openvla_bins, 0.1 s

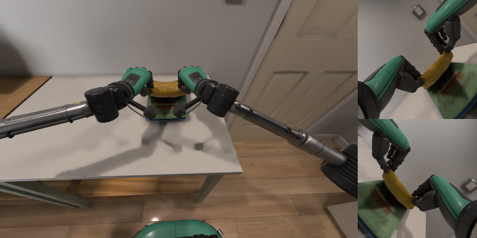R 13 -124 493, -17 4 98, -41 -91 -3, 2, tips 14 32 125, 24 49 125, 3 50 127, -12 47 122, -28 49 109. L -108 -118 484, 6 4 100, -34 94 -1, 1, tips 20 -33 124, 20 -51 126, 4 -48 125, -13 -47 122, -27 -49 109. Base. Camera 421, 1 -66 -75

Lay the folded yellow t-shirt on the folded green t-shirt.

129 132 129 128 128 128 1 128 128 128 128 128 128 128 128 128 128 128 128 128 128 128 128 131 129 128 128 128 0 128 128 128 128 128 128 128 128 128 128 128 128 128 128 128 128 128 128
